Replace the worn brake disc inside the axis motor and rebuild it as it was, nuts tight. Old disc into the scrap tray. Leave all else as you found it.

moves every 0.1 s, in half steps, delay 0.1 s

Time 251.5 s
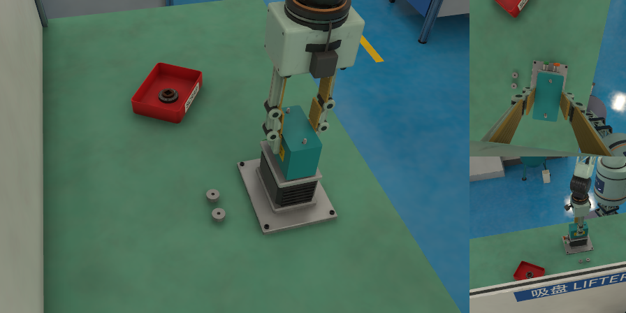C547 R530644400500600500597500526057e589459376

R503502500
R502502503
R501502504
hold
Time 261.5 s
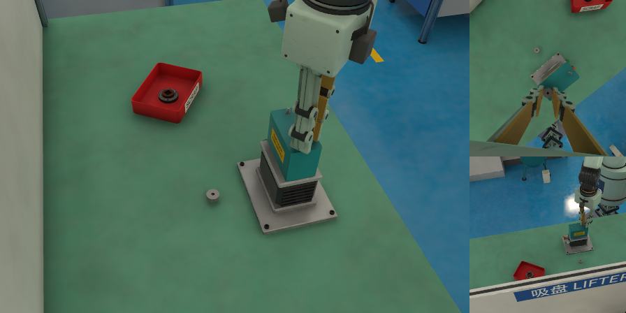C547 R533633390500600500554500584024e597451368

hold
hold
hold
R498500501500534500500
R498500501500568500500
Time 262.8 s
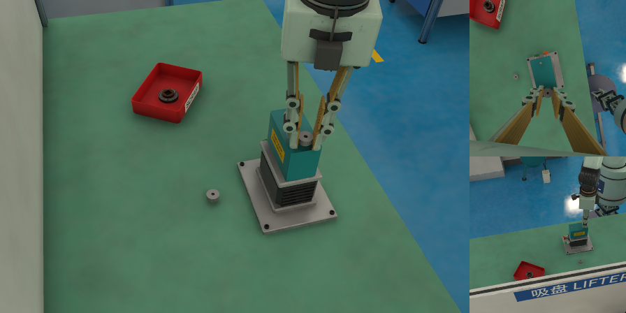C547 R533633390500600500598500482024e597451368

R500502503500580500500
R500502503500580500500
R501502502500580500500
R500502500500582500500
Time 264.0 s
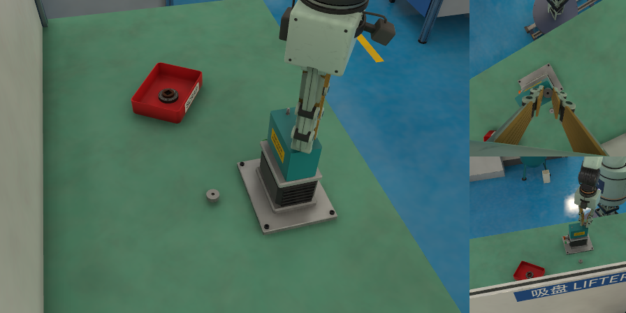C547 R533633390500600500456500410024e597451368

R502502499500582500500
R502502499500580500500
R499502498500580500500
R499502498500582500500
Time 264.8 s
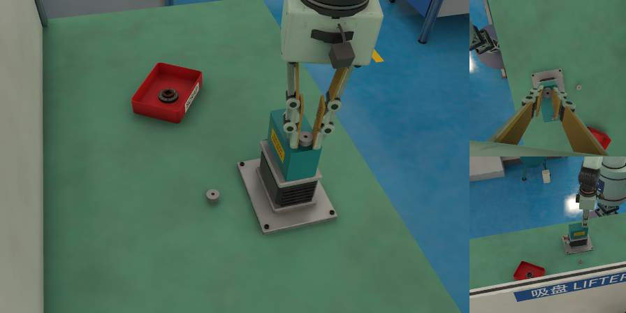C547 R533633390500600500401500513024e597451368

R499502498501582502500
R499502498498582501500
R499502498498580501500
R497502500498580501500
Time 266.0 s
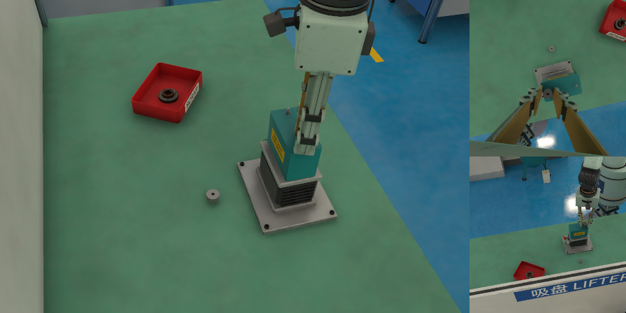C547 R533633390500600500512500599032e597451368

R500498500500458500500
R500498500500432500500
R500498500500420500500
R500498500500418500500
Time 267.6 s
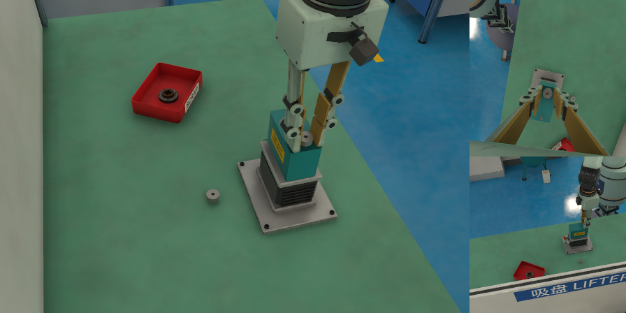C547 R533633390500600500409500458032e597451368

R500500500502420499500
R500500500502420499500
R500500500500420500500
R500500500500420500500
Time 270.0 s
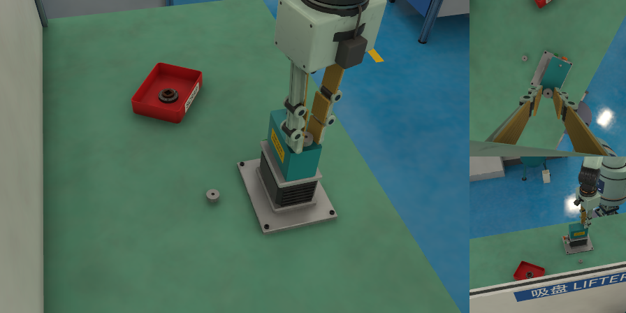C547 R533633390500600500585500552032e597451368

hold
hold
hold
R500500500500522500500
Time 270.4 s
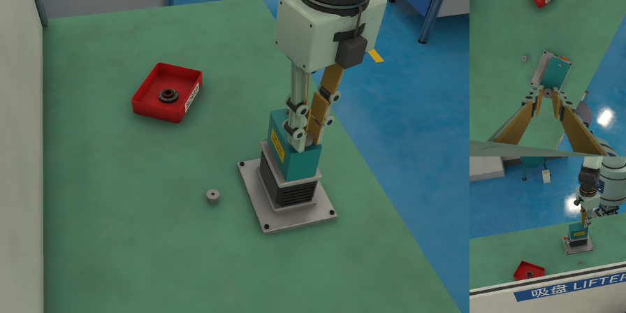C547 R533633390500600500586500552024e597451368

R500500500500554500493
R500500500500574500504
R499500498500580500500
R499500498500580500500
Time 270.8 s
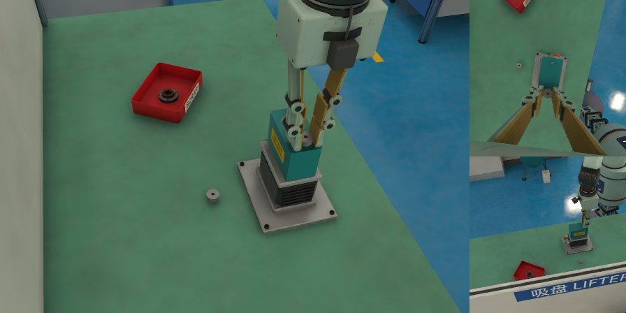C547 R533633390500600500598500520024e597451368

R499500498500580500500
R500500500500580500500
R500500500500580500500
R499500498500580500500
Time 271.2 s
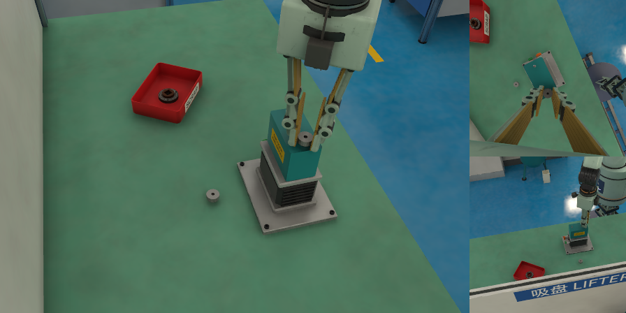C547 R533633390500600500592500460024e597451368

R499500498500582500500
R499500498500580500500
R500500500498580501500
R500500500498580501500
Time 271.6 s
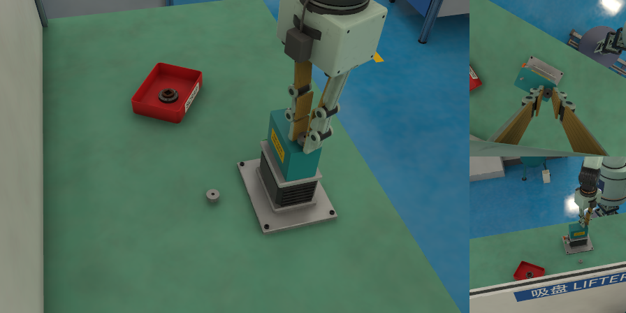C547 R533633390500600500552500415024e597451368

R499500498500580500500
R499500498502580499500
R497500500500580500500
R500500500498582501500
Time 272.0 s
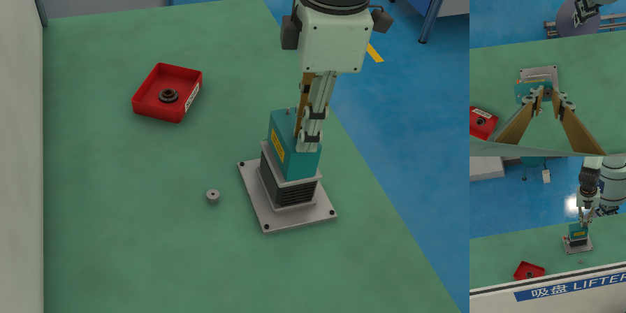C547 R533633390500600501494501400024e597451367

R500500500498582501500
R500500500500580500500
R500500500500580500500
R499500498500580500500
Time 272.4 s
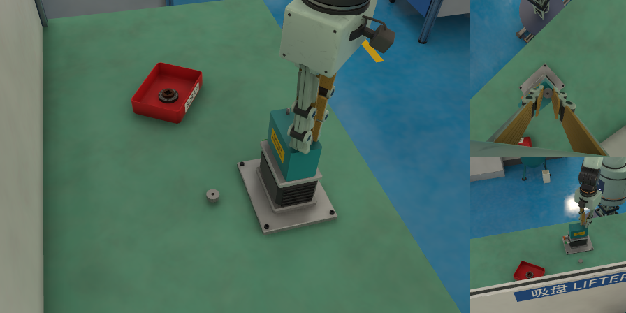C547 R533633390500600500437500422024e597451368

R500500500500580500500
R500500500498580501500
R500500500498580501500
R500500500500580500500
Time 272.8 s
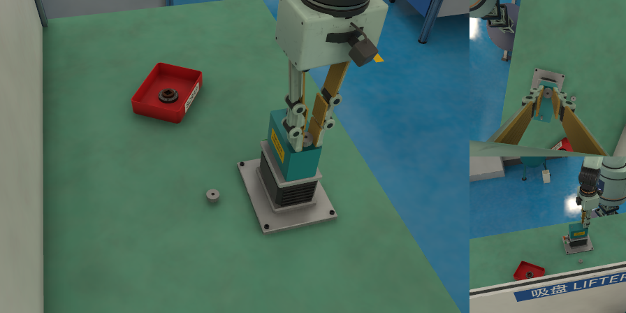C547 R533633390500600500404500472024e597451368

R499500498500580500500
R499500498500582500500
R500500500500582500500
R500500500500580500500
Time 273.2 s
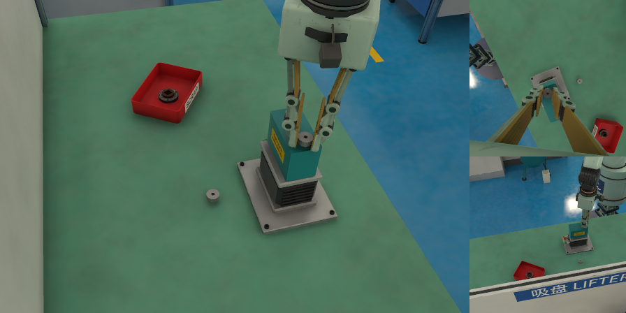C547 R533633390500600500406500533024e597451368

R500500500498580501500
R499500498498580501500
R500500500500580500500
R499500498502580499500
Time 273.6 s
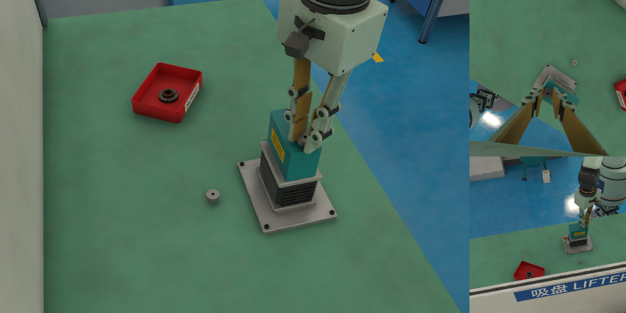C547 R533633390500600499442500581024e597451368

R499500498500580500500
R499500498500580503500
R500500500500562503510
R500500500500530500508
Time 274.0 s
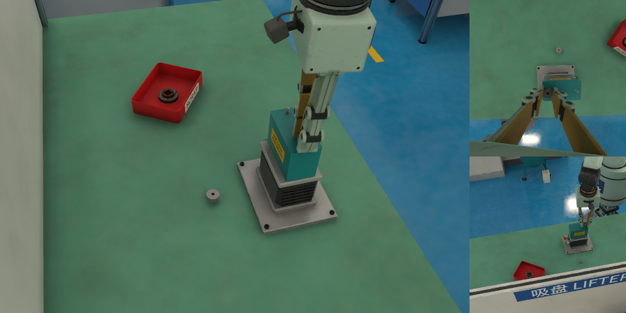C547 R533633390500600500498500600024e597451368

hold
hold
hold
hold
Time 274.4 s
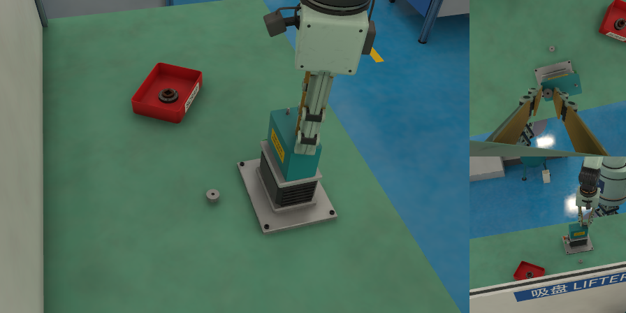C547 R533633390500600500512500599032e597451368

R500500500500482500500
R500500500500450500500
R500500500500426500500
R500500500500420500500
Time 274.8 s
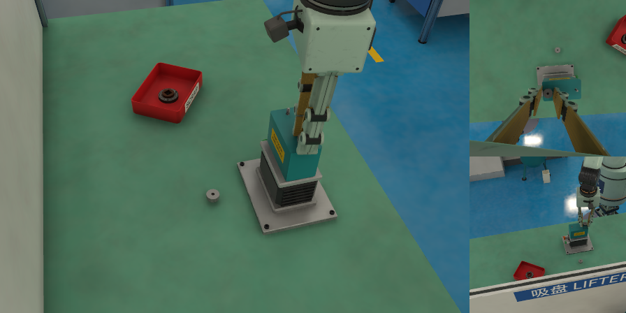C547 R533633390500600500487500599032e597451368

R500500500500420500500
R500500500500420500500
R500500500500420500500
R500500500500420500500
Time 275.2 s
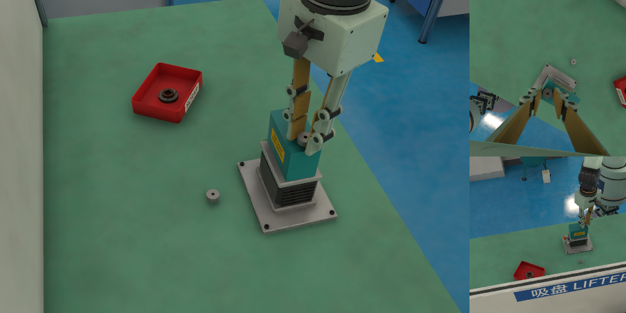C547 R533633390500600500432500574032e597451368

R500500500500418500500
R500500500500418500500
R498500501500420500500
R498500501502420499500
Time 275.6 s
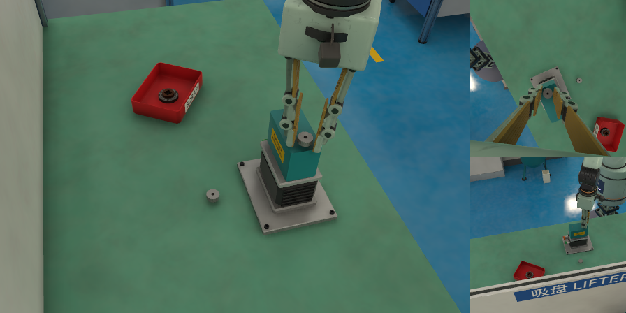C547 R533633390500600500402500521032e597451368

R500500500502420499500
R500500497500420500500
R500500500500420500500
R500500500500420500500
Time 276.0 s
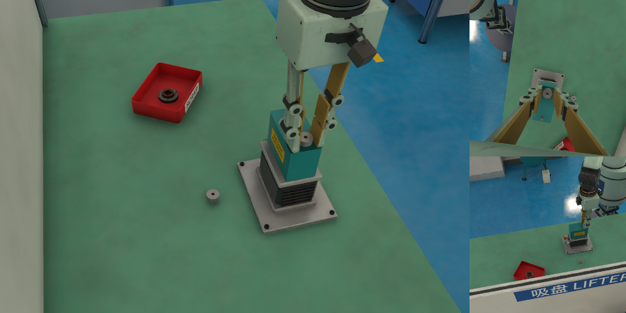C547 R533633390500600500408500461032e597451368

R500500500500420500500
R500500500500420500500
R500500500500420500500
R500500500500420500500
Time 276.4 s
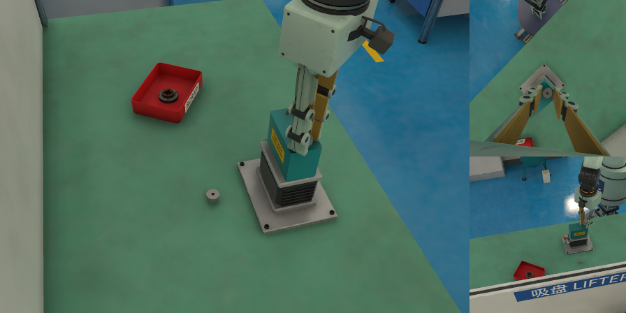C547 R533633390500600500447500415032e597451368

R500500500500420500500
R500500500500420500500
R500500500500420500500
R500500500500420500500
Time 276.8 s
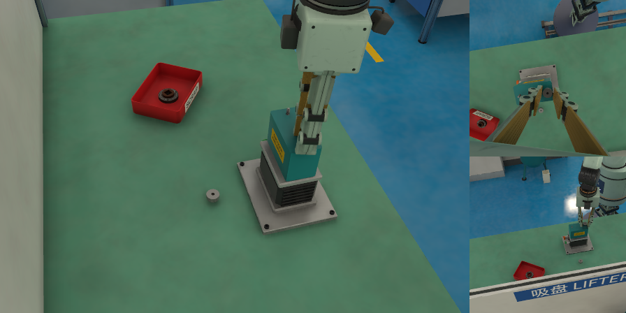C547 R533633390500600500505500400032e597451368

R500500500500420500500
R500500500500420500500
R500500500500420500500
R500500500501420502500
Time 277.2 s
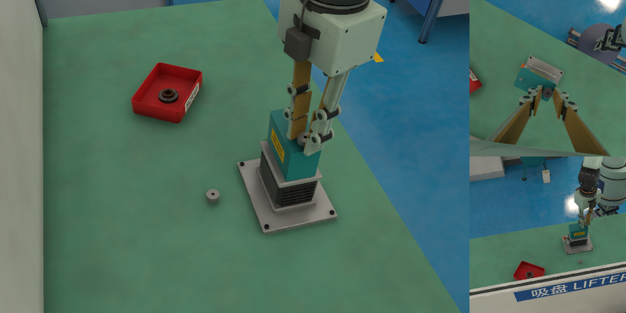C547 R533633390500600500562500421032e597451368

R500500500501420502500
R500500500502418499500
R500500500502418499500
R500500500500420500500
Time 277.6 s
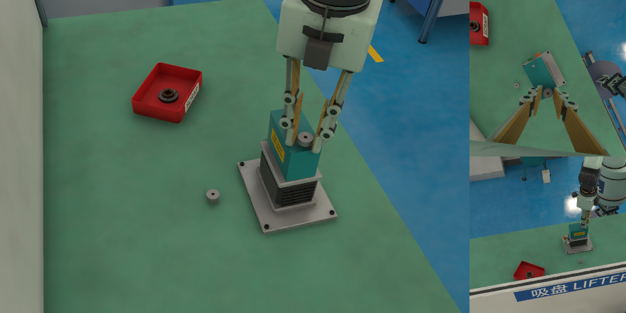C547 R533633390500600500596500472032e597451368

R501500502500420500500
R498502501500420500500
R500500500500420500500
R500498500500436500500
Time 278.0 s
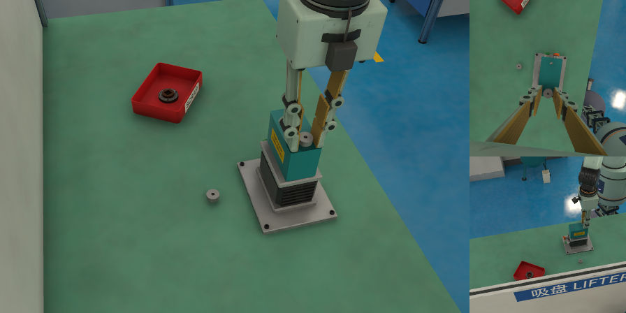C547 R533633390500600500595500532032e597451368

R500500500500468500500
hold
R500500500500500500500
hold
R500500500500500500487
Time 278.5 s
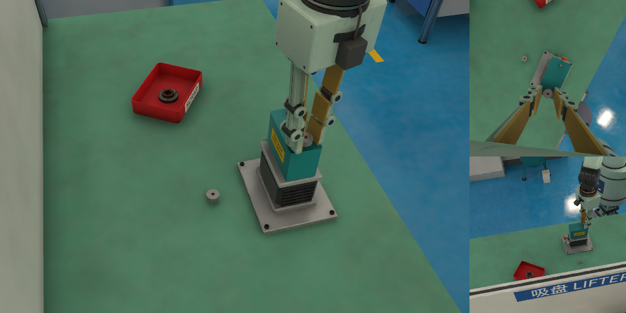C547 R533633390500600500585500552032e597451368

hold
hold
hold
hold
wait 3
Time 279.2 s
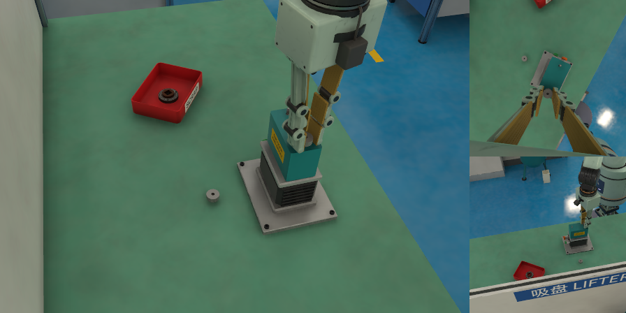C547 R533633390500600500585500552024e597451368

R499500498500516500500
R499500498500548500493
R499500498500572500504
R500500500500580500500
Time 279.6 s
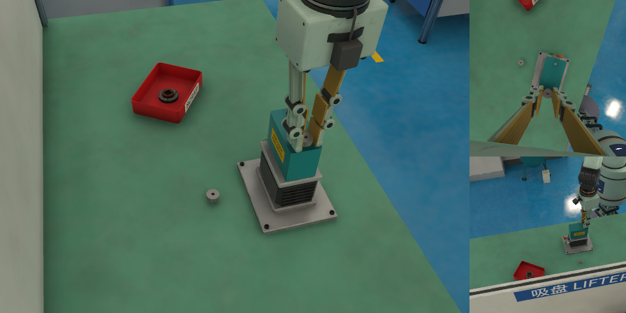C547 R533633390500600500595500531024e597451368

R499500498500582500500
R499500498500582500500
R499500498500582500500
R499500498498580501500
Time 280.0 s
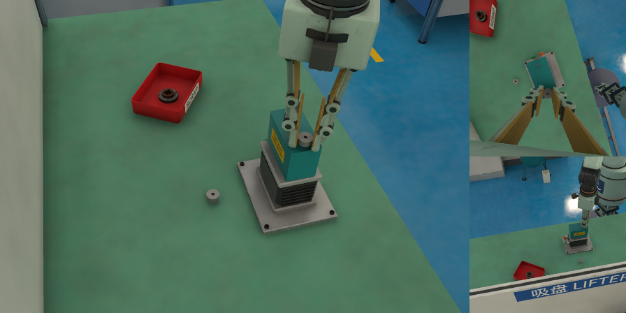C547 R533633390500600501595500470024e597451368

R499500498498580501500
R499500498500580500500
R499500498500582500500
R499500498498582501500
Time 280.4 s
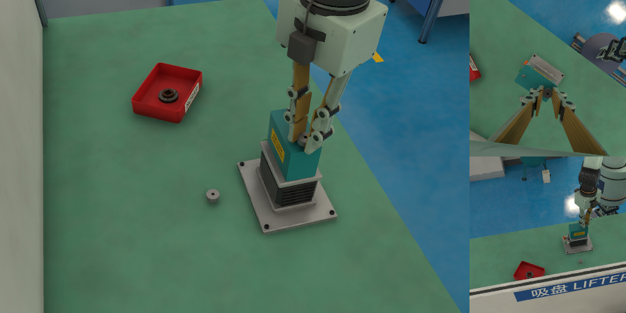C547 R533633390500600501561500421024e597451368

R499500498498580501500
R497500500500580500500
R497500500500580500500
R497500500500580503500
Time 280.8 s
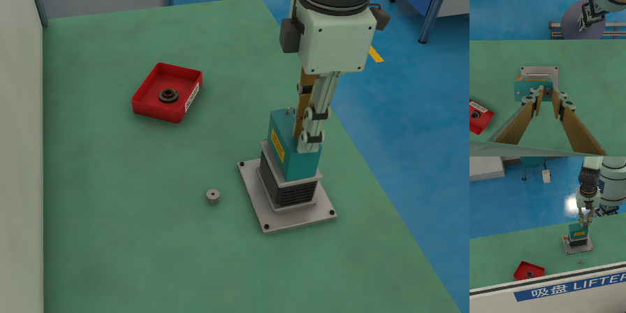C547 R533633390501600500505500400024e597451368

R499500498500582503500
R497500500500582500500
R497500500499580498500
R497500500500580500500
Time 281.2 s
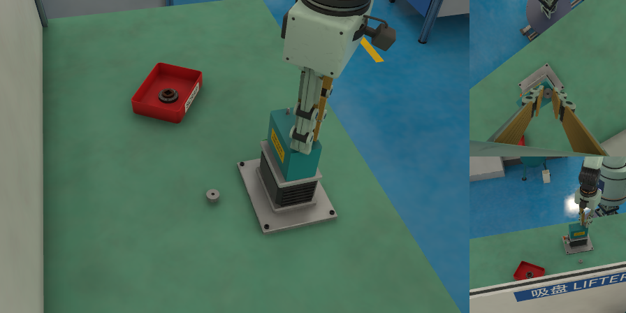C547 R533633390500600500446500416024e597451368

R498500501500582503500
R500500500500582503500
R498500501498580501500
R497500500499580498500
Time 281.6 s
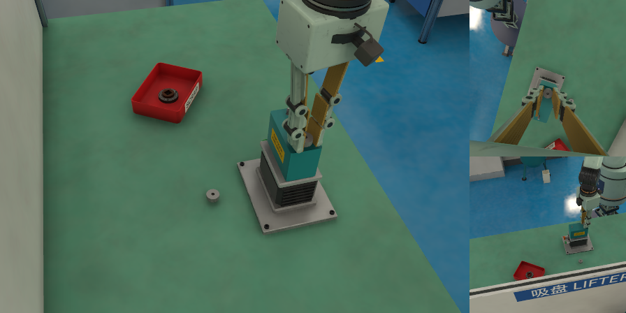C547 R533633390499600500407500463024e597451368

R498500501500580500500
R500500500501580502500
R500500500501580502500
R500500500498580501500
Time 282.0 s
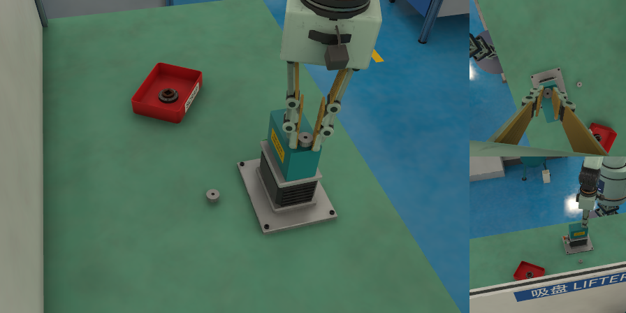C547 R533633390500600501403500522024e597451368

R500500500498580501500
R500500500500582500500
R500500500500580500500
R500500500500580500500
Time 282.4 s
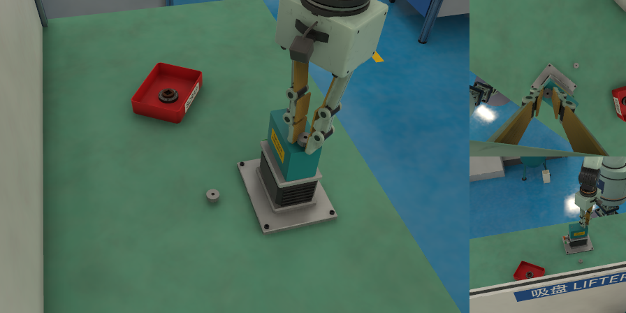C547 R533633390500600501433500575024e597451368

R500500500498580501500
R499500498500580500500
R500500500500580500500
R500500500500568500510
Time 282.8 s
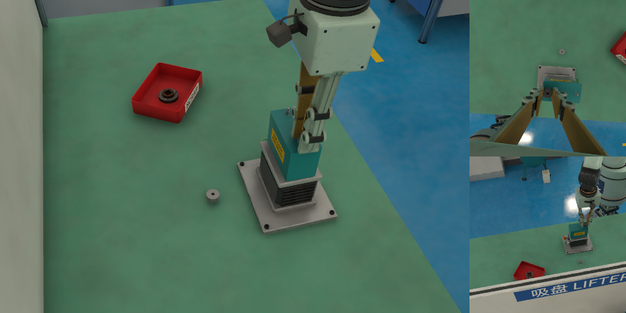C547 R533633390500600500488500599024e597451368

R500500500500538500508
hold
hold
R500500500500486500500
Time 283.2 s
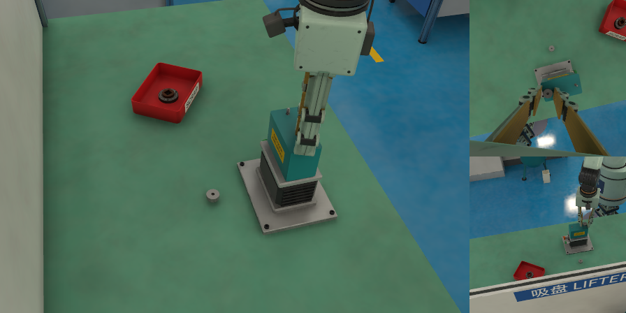C547 R533633390500600500512500599032e597451368

R500500500500454500500
R500500500500428500500
R500500500500420500500
R500500500500420500500
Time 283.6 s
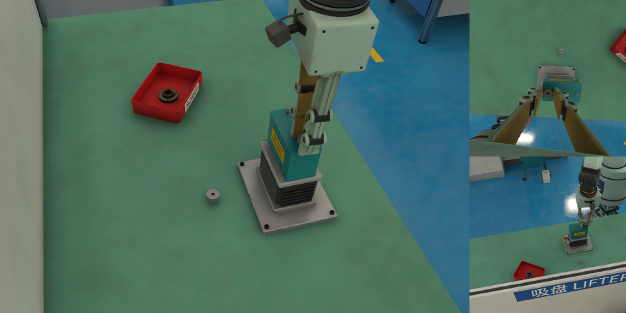C547 R533633390500600500475500597032e597451368

R500500500500420500500
R500500500500420500500
R500500500500420500500
R500500500500420500500
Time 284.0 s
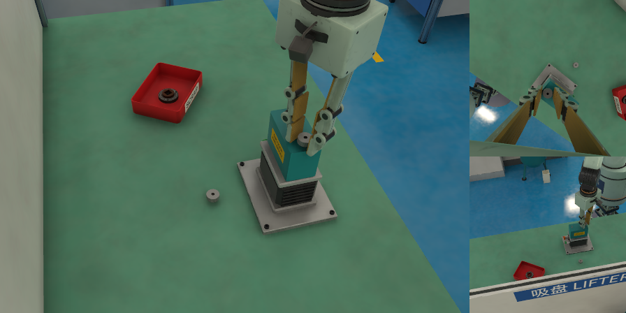C547 R533633390500600500424500565032e597451368

R500500500500420500500
R500500500500418500500
R500500500500420500500
R500500500500420500500
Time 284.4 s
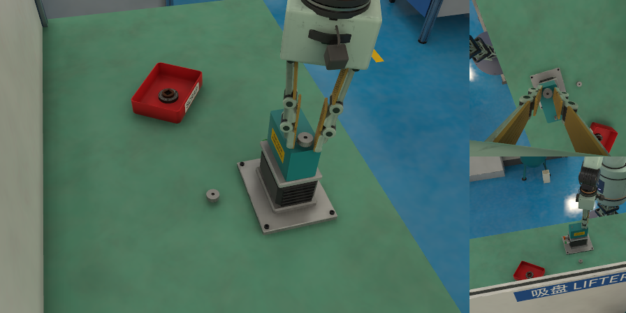C547 R533633390499600500400499509032e597451368

R500500500500420500500
R500500500500420500500
R500500500502420499500
R500500500502418499500
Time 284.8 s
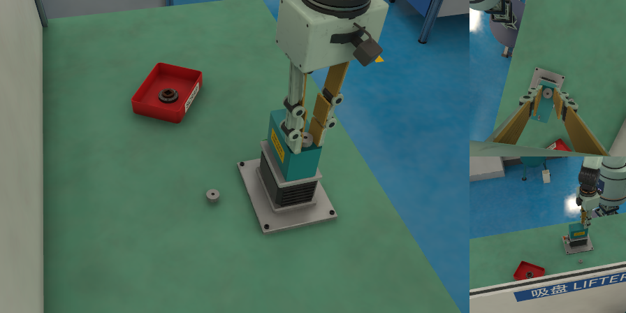C547 R533633390499600500413499450032e597451368

R500500500500418500500
R500500500500420500500
R500500500500420500500
R499500498500420500500
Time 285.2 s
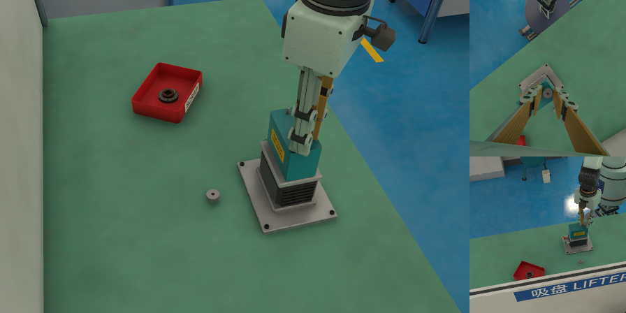C547 R533633390500600500458500409032e597451368

R498500501500420500500
R500500500500420500500
R500500500500420500500
R500500500500420500500
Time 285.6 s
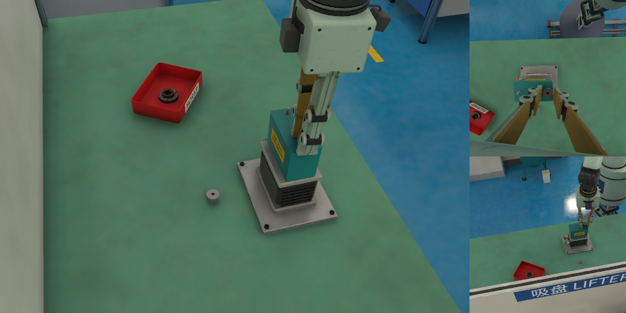C547 R533633390500600500518500402032e597451368

R500500500502420499500
R500500500502420499500
R500500500500420500500
R500500500500420500500
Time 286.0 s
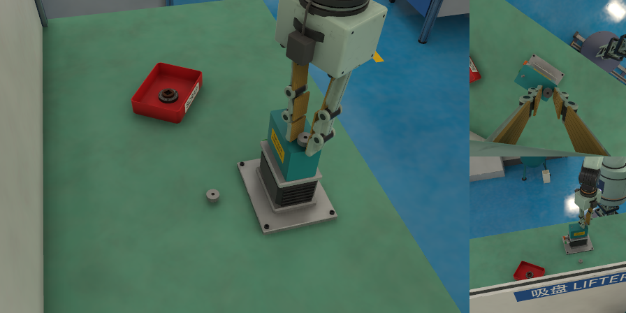C547 R533633390500600500571500430032e596451368

R500500500500420500500
R500500500500420500500
R501500502500420500500
R500500500500420500500
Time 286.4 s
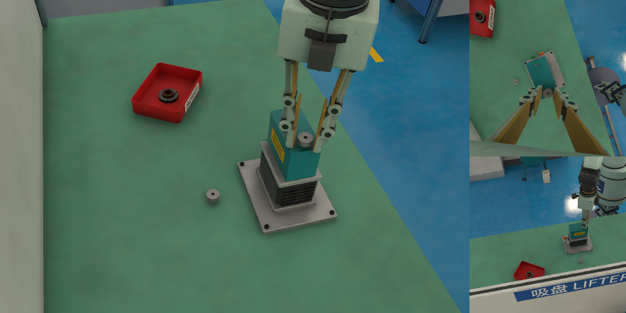C547 R533633390500600500599500483032e596451368

R500500500500420500500
R500500500500418500500
R500500500500428500500
R500500500500460500500
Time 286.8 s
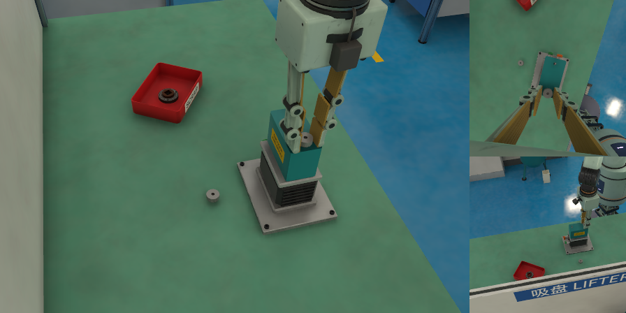C547 R533633390500600500590500543032e597451368

hold
hold
R500500500500502500487
hold
hold
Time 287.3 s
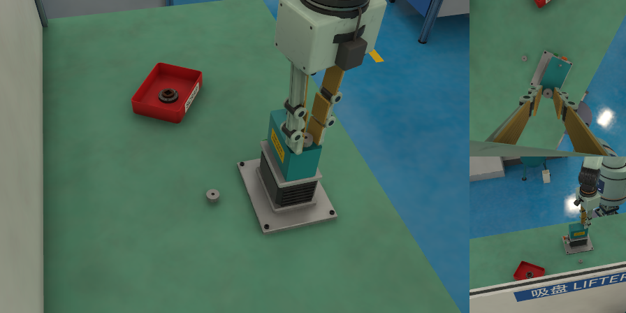C547 R533633390500600500586500552032e597451368

hold
hold
R500500500500524500500
R500500500500558500493
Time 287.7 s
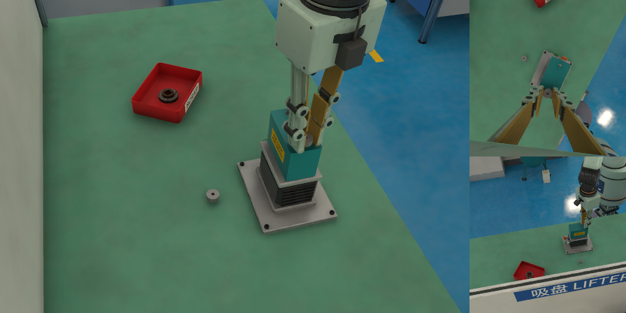C547 R533633390500600500586500552024e597451368

R500500500500576500504
R499500498500580500500
R499500498500580500500
R500500500500580500500
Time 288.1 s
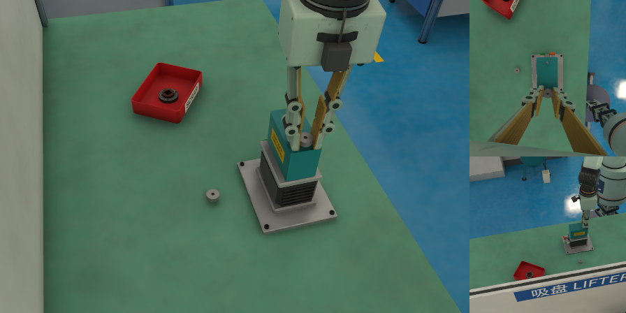C547 R533633390500600500600500503024e596451368

R500500500500580500500
R500500500500582500500
R499500498500580500500
R499500498500580500500
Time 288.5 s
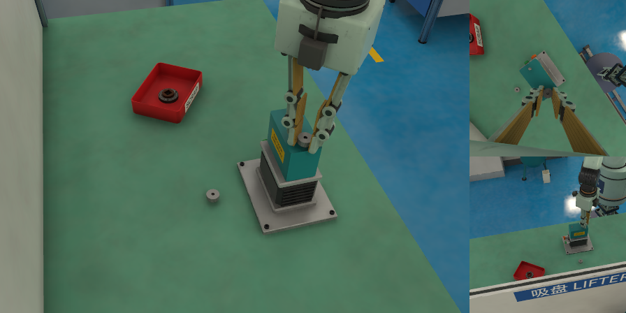C547 R533633390500600500584500445024e596451368

R499500498500580500500
R500500500500580503500
R500500500500580503500
R500500500500580500500
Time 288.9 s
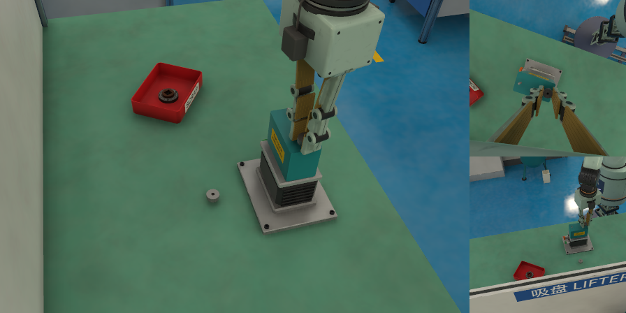C547 R533633390500600500537500407024e597451368

R497500500500580497500
R499500498499582498500
R499500498500582503500
R500500500500580503500
